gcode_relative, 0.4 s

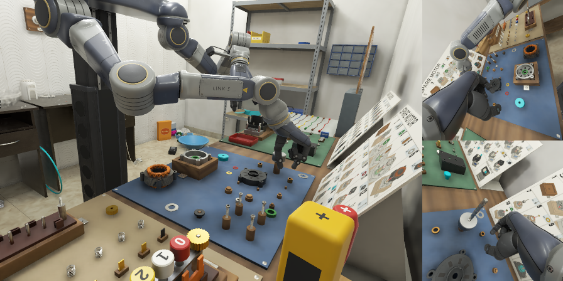R 629 78 64, -1 0 -100, 76 66 -1, 15, tips 15 26 124, 15 67 126, 7 44 75, -10 40 66, -22 39 59. L 410 140 193, 0 0 -100, -57 82 0, 18, tips 15 -24 124, 15 -70 126, 7 -43 74, -10 -40 66, -22 -39 59. Base. Camera 764 -585 332, -49 82 -32, 85 53 6

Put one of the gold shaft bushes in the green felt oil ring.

T1 G91 G1 X7.8 Y20.0 Z-18.2 A-0.1 B0.0 C-1.4 S15.3
T2 G91 G1 X0.0 Y0.5 Z-0.1 A0.0 B0.0 C0.0 S17.7
